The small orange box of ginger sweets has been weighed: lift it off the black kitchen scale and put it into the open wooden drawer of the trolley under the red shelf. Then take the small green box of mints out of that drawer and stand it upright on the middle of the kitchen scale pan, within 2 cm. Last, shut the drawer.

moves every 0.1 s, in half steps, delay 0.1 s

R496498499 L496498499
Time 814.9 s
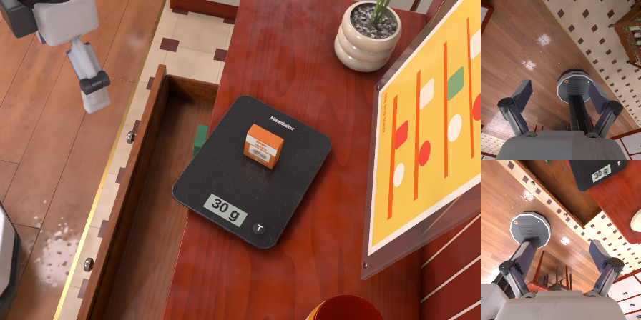C560 R469626352500600500557500418096e417543299 L418653531500600500557500418096e360562491

R506504503500506498500
R519512507501514496500
R537524509499522492500
R551532513500530488500 L498500502
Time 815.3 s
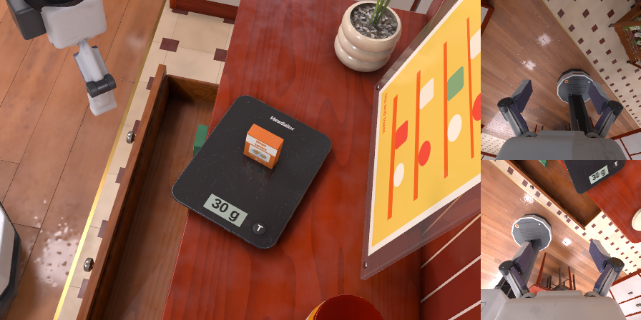C560 R473629354502600500549499413096e420543302 L418653531500600500557500418096e360562491

R556536516500536486500
R558538516502538486500
R559538514502536486500
R559538514500536486500
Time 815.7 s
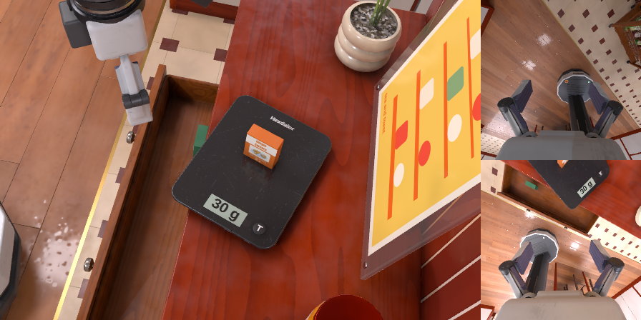C560 R486637357510599498525496403096e427545312 L418653531500600500557500418096e360562491

R559538514500538486500
R558538516502538486500
R560538517502536484500
R561536515500536484500
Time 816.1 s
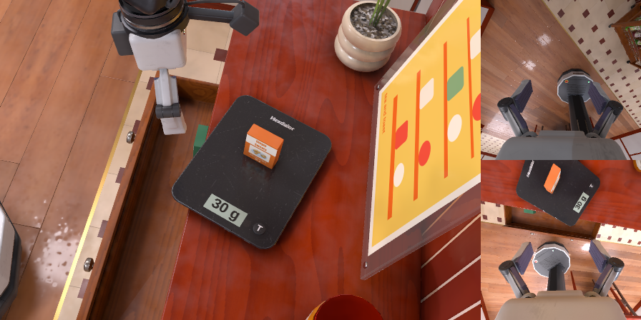C560 R501647361519598494495495400096e435548325 L418653531500600500557500418096e360562491

R559536514500538486500
R559538514500538486500
R559538514500536484500
R557534514500534484500
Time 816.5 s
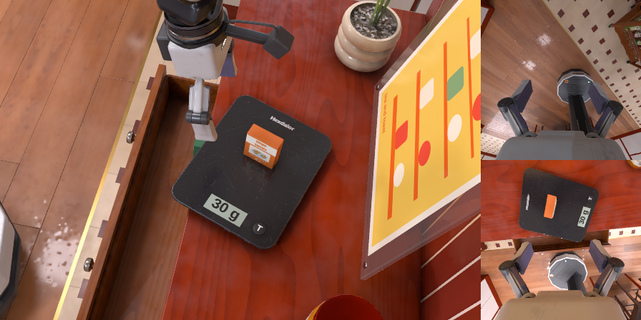C560 R512654363525596488471496404096e442555338 L418653531500600500557500418096e360562490

R549530513502532486500
R541526512501526490500
R529518508501518492500
R519512507501514492500
